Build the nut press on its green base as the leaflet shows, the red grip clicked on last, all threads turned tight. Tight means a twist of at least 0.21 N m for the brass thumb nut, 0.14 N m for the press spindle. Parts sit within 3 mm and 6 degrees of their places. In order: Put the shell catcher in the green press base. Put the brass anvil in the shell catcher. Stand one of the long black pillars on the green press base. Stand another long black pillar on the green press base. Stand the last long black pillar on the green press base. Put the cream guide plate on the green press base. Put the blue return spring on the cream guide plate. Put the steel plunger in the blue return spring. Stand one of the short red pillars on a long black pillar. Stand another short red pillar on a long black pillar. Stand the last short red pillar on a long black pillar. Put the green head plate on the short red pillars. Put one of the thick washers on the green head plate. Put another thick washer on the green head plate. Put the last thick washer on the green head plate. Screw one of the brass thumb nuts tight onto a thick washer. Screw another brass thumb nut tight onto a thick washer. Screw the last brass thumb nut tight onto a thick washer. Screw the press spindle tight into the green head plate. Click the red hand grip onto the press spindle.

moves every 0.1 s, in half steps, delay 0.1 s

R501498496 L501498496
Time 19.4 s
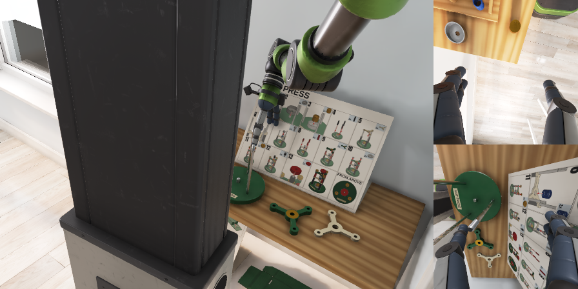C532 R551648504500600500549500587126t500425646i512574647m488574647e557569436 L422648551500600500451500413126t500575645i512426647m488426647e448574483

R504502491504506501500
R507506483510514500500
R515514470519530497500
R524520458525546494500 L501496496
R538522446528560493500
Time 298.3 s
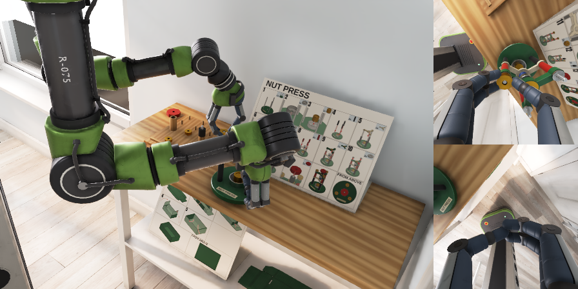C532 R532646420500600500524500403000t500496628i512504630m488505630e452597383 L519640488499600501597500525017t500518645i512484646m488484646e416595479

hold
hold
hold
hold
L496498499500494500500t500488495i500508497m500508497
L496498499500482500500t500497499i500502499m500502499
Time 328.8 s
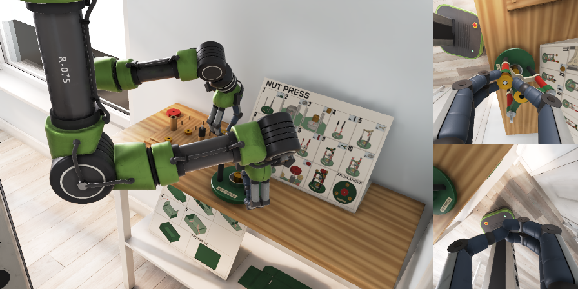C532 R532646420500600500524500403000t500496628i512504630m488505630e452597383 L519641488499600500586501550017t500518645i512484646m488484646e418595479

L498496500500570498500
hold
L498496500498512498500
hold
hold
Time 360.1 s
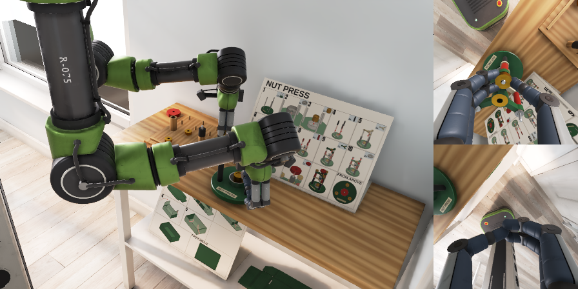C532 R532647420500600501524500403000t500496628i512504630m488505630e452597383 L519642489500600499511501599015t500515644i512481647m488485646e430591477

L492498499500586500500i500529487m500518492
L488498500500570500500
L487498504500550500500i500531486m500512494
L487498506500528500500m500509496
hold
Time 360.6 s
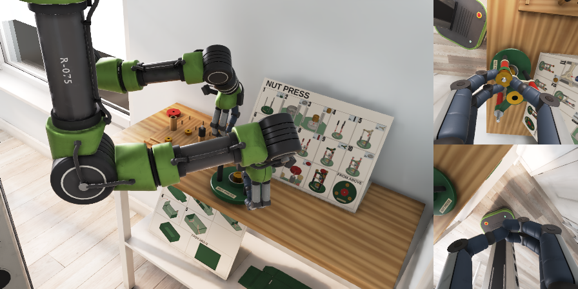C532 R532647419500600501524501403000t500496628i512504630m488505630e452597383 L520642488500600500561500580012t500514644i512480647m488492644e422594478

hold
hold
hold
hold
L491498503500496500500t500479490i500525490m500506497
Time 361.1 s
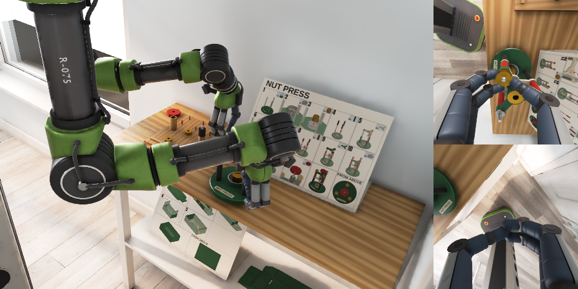C532 R532646419500600501524501403000t500496628i512504630m488505630e452597383 L519642489500600500565500576012t500514644i512480647m488492644e421594478

L491498503500484500500t500493497i500509497m500502499
L491498503500452500500t500501500i500499500m500499500
L492498501500418500500t500502500i500498500m500498500
L492498501500390500500t500503500i500497500m500497500
L492498501502378500500t500502500i500496500m500497500
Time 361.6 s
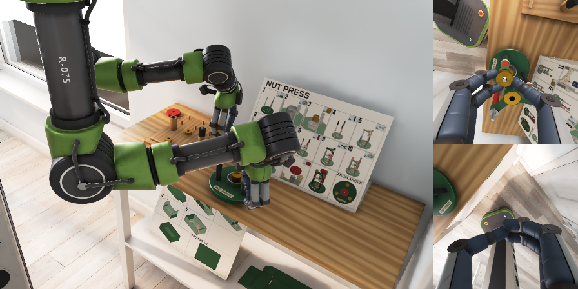C532 R532646420500600500524500403000t500496628i512504630m488505630e452597383 L519641489500600499547501588016t500517644i512478647m488489645e424593477

L492500501502374502500i500498500
L494498501502380502500t500499499
L496496501502414502500
L496496501502452500500m500500499
L496498499t500497499
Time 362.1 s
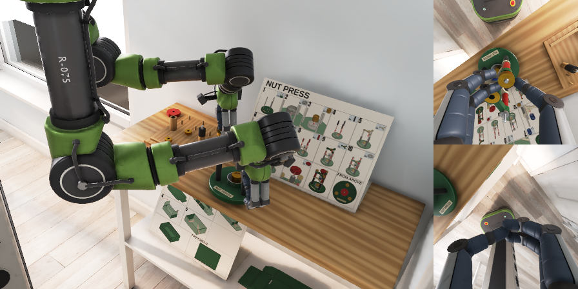C532 R532646420500600500524500403000t500496628i512504630m488505630e452597383 L518642489500600500467500595023t500521644i512475647m488486645e437588477

hold
Lt500497499
Lt500497499
Lt500502501i500507499m500499503
Lt500503501
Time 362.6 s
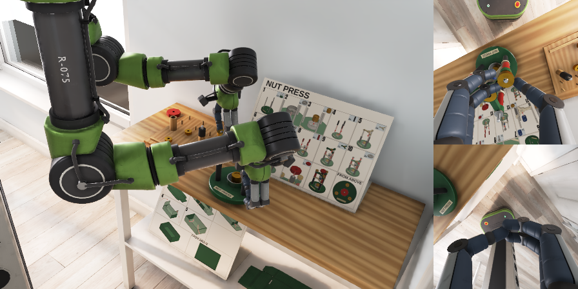C532 R532646420500600500524500403000t500496628i512504630m488505630e452597383 L518641489500600501460500592023t500521644i512475647m488486644e439588477

Li500507499m500501502
Li500506500m500504501
Li500505500m500505500
Li500500499m500506500
Li500499499m500506499
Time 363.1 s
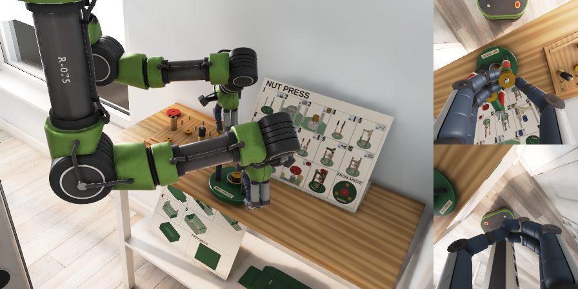C532 R532646419500600501524500403000t500496628i512504630m488505630e452597383 L518641489500600500460500592021t500524645i512482647m488489647e439588477

Lt500496499i500506498m500504498
Lt500486495i500514495m500511494
Lt500484494i500515495m500512494
L496498501500514500500t500484494i500515495m500512494
L496498501498544500500t500482493i500518493m500513494
L498498500500574500500t500480492i500520492m500514493
L498496500500592500500t500478490i500523490m500516492
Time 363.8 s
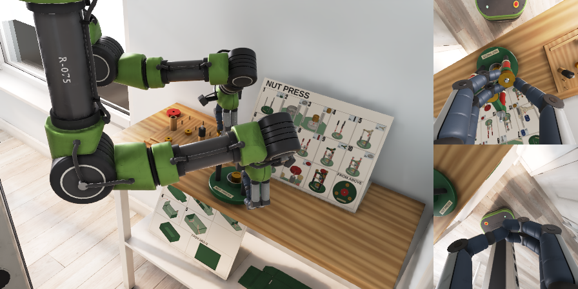C532 R532646420500600501524500403000t500496628i512504630m488505630e452597383 L518642489500600500467500595014t500520644i512484646m488493645e437588477

L496498501502598500500t500476489i500526488
L494498501500602500500t500475488i500529487m500509496
L496498501500602500500i500532485m500504499
L494498501502604500500t500478489m500507496
L489498504502602498500i500534484m500508496
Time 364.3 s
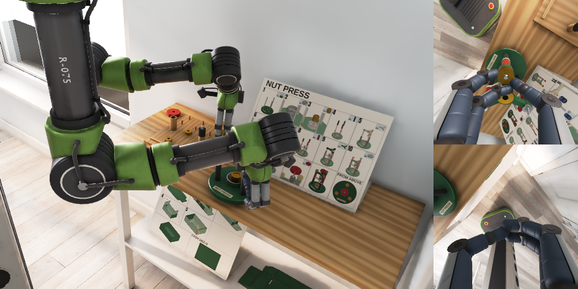C532 R532647419500600501524501403000t500496628i512504630m488505630e452597383 L520641488499600499540501592003t500514642i512481647m488505640e425593477

L489498506502602498500
L492498509501594496500t500481490i500526488m500508496
L498498510501574496500i500522489m500509495
L506496509501550496500t500485492i500519490m500511494
L509496508500528498500i500518491m500512494
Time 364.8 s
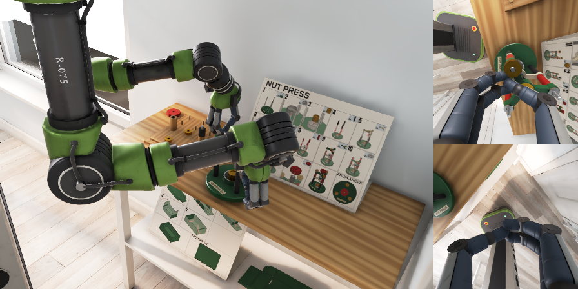C532 R531646419500600501524501403000t500496628i512504630m488505630e452597383 L517642488499600500584501554000t500504638i512495644m488505640e417595479

Lt500487493i500519491
hold
Lt500487493i500519490m500513493
Li500519490
Lt500489494i500514493m500510495
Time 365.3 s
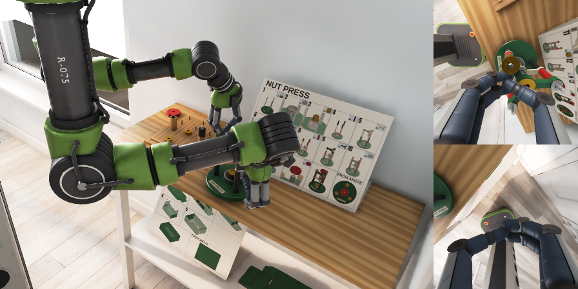C532 R532646419500600501524501403000t500496628i512504630m488505630e452597383 L519641488500600500590500543000t500503639i512500643m488505641e417595479

L497498504t500494497i500508496m500505498
Lt500508506i500495504m500489506
L496498501t500508506
hold
Lt500503502m500492503
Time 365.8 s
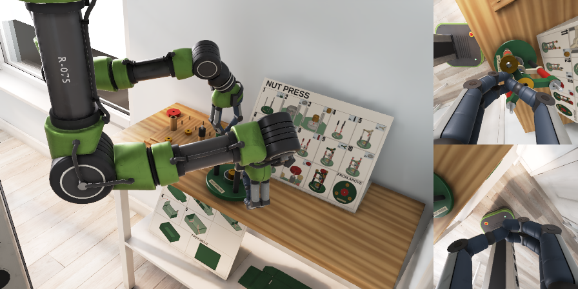C532 R532646420500600501524500403000t500496628i512504630m488505630e452597383 L519641489500600500590500543000t500509644i512497646m488499645e417595479

Lt500499501m500497501
Lt500498500m500499500
Lt500497500
Lt500496500i500499501m500501500
Lt500493496i500505497m500506497
L498500500t500483489i500514492m500516492
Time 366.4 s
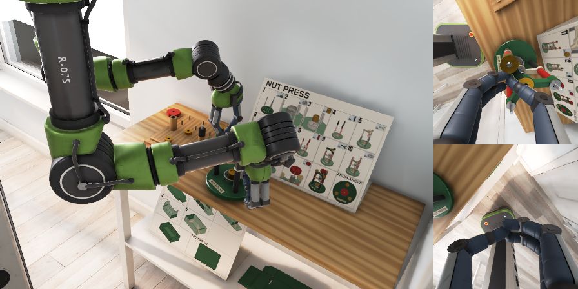C532 R532646420500600501524500403000t500496628i512504630m488505630e452597383 L519641489500600500590500543000t500507645i512497646m488495647e417595479

Lt500474482i500522487m500523487
Lt500479487i500518490m500518490
Lt500488493i500512494m500511494
Lt500496498i500506498m500505498
Lt500501501i500501500m500500501
Lt500506503i500497502m500496502
Lt500505502i500497501
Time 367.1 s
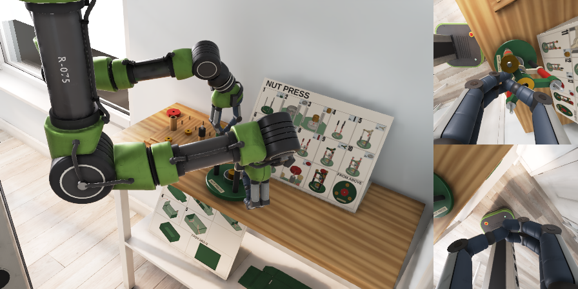C532 R532646420500600500524500403000t500496628i512504630m488505630e452597383 L519641489500600500590500543000t500503642i512500645m488499645e417595479

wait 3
Lt500503501
Li500498501
Lt500503501
hold
hold
Lt500498499i500501499m500502499
Lt500487493i500510494m500511494
Lt500477486i500518489m500519489
Lt500480488i500516491
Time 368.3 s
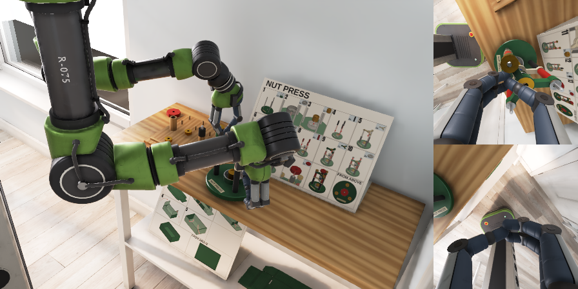C532 R532646420500600500524500403000t500496628i512504630m488505630e452597383 L519641489500600500590500543000t500505642i512499645m488499645e417595479

Lt500489494i500510495m500511495
Lt500497498i500505498m500505498
Lt500503501i500500501m500500501
Lt500507503i500496502m500496502
hold
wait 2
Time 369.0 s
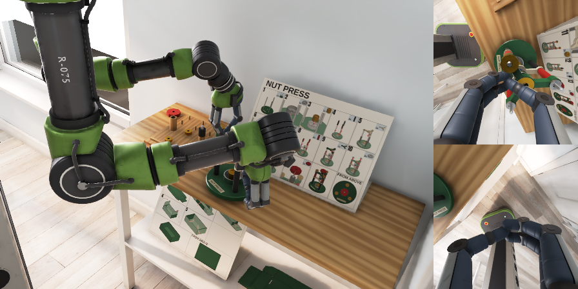C532 R532646420500600500524500403000t500496628i512504630m488505630e452597383 L519641489500600500590500543000t500506642i512498646m488498646e417595479

Lt500493497i500506497m500506497
Lt500481490i500515492m500515492
Lt500474484i500521487m500521487
Lt500480488i500517490m500517490
Lt500489494i500511494m500511494
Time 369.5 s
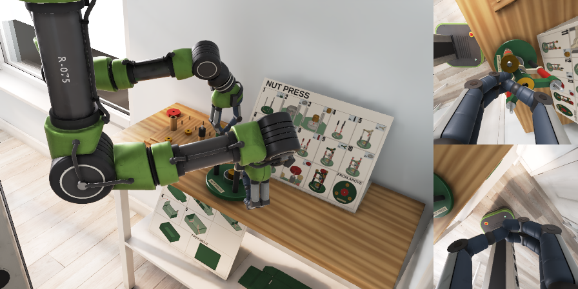C532 R532646420500600500524500403000t500496628i512504630m488505630e452597383 L519641489500600500590500543000t500501640i512501644m488501644e417595479

Lt500496498i500505498m500505498
Lt500502501i500500501m500501500
Lt500507503i500496502m500496502
Lt500507503i500496502m500496502
hold
Li500497501m500497501
Li500499500m500499500
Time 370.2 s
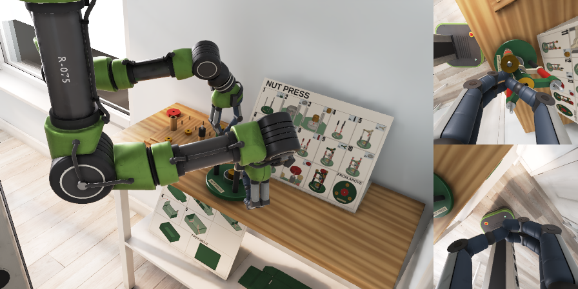C532 R532646420500600500524500403000t500496628i512504630m488505630e452597383 L519641489500600500590500543000t500508643i512496647m488496647e417595479

Lt500489494i500509495m500509495
Lt500478487i500518490m500518490
Lt500475484i500521488m500521488
Lt500484491i500514492m500514492
Lt500493496i500507496m500507496
Lt500499500i500502499m500502499
Lt500505502i500497501m500497501
Lt500507503i500495502m500495502
Li500496502
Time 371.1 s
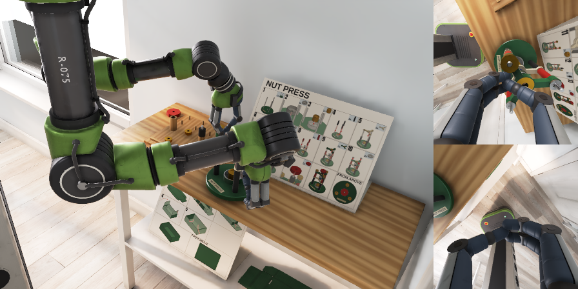C532 R532646420500600500524500403000t500496628i512504630m488505630e452597383 L519641489500600500590500543000t500503640i512499645m488499645e417595479

hold
hold
Lt500492497i500507497m500507497
Lt500504502i500498501m500498501
Lt500504503i500498501m500498501
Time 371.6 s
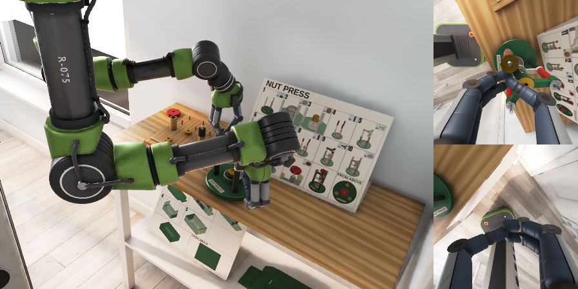C532 R532646420500600500524500403000t500496628i512504630m488505630e452597383 L519641489500600500590500543000t500507642i512496646m488496646e417595479

Lt500504503
hold
Lt500498500
Lt500497500i500501500m500501500
Lt500497500
Lt500497501
Lt500496498i500505498m500505498
Lt500484491i500514493m500514493
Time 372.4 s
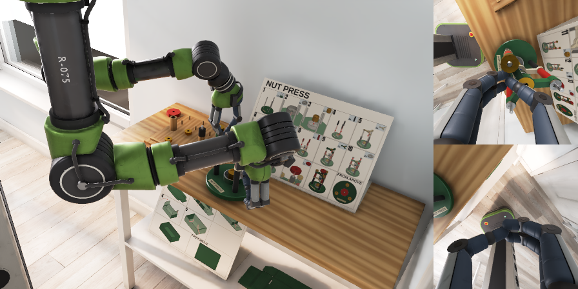C532 R532646420500600500524500403000t500496628i512504630m488505630e452597383 L519641489500600500590500543000t500507645i512496647m488496647e417595479

Lt500475484i500522488m500521488
Lt500479487i500517490m500517490
Lt500487493i500511494m500511494
Lt500495497i500505497m500505497
Lt500501500i500500499m500501500
Lt500504502i500498501m500498501
Lt500503501i500498501m500498501
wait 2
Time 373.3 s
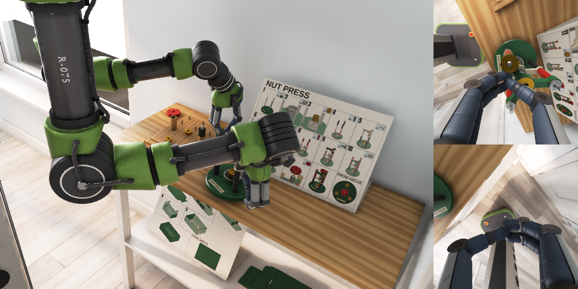C532 R532646420500600500524500403000t500496628i512504630m488505630e452597383 L519641489500600500590500543000t500506643i512498646m488498646e417595479

hold
hold
hold
hold
hold
hold
hold
hold
hold
hold
hold
hold
hold
hold
hold
hold
hold
Lm500501500
Lm500501500
Lm500501500
Lm500499500
Li500500499
Li500501500
hold
Lm500501500
Lm500501500
hold
hold
hold
hold
hold
hold
hold
Lt500500501
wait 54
L498482500t500502500i500499500m500498500
L498468502t500509501i500491501m500490501
L498462502500496500500t500518501i500483500m500482501
L495472503500492500500t500519501i500479500m500479501
L495484503500486500500
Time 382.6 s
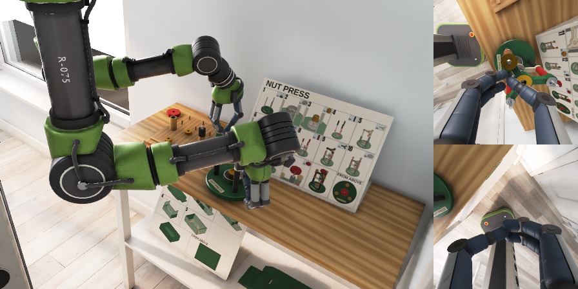C532 R532646420500600500524500403000t500496628i512504630m488505630e452597383 L519638489500600500590500543006t500513645i512491647m488490647e417595479

L495492505500484500500m500491500
L497496508500482500500t500502500
L497498508500480500500
L495498507500480500500
L495498507500480500500
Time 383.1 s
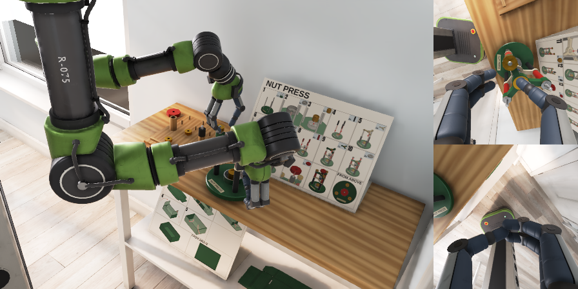C532 R532646420500600500524500403000t500496628i512504630m488505630e452597383 L518636490500600500585500553034t500526645i512475647m488475647e418595479

L495498507500480500500
L495498507500480500500
L495498507500480500500
L495498507500480500500
L495500507500480500500
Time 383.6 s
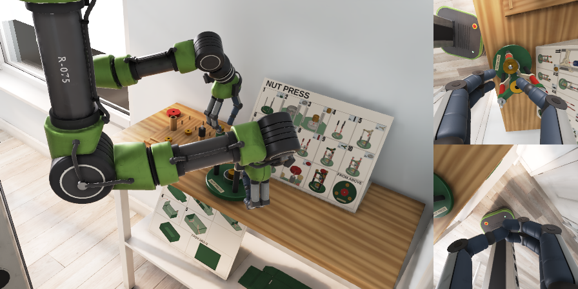C532 R532646420500600500524500403000t500496628i512504630m488505630e452597383 L518636492500600500575500566034t500526645i512475647m488475647e419595479

L495500507500480500500
L495500505500480500500
L495498505500480500500
L497498508500480500500
L495498507500480500500
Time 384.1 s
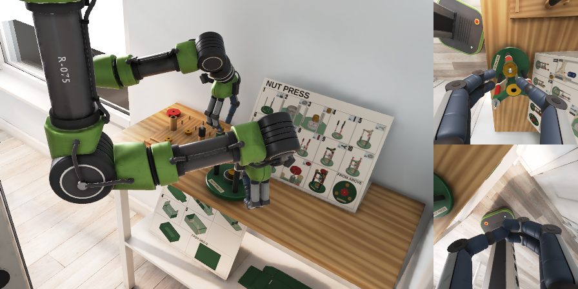C532 R532646420500600500524500403000t500496628i512504630m488505630e452597383 L517636493500600499566501575034t500526645i512475647m488475647e420594479

L497498508502480500500
L495498507500480500500
L495498507500480500500
L495498507500480500500
L495500507500480500500
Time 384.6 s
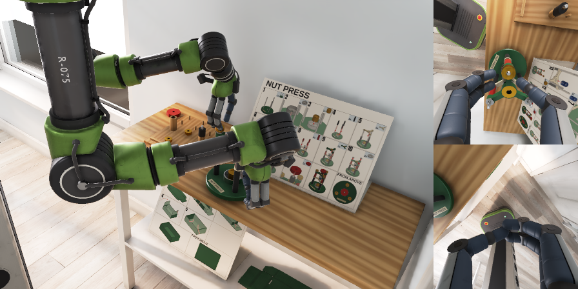C532 R532646420500600500524500403000t500496628i512504630m488505630e452597383 L517636494500600499555501584034t500526645i512475647m488475647e422594479

L495500507500480500500
L495500507500480500500
L495498507500480500500
L495498507502480500500
L497500508502482500500
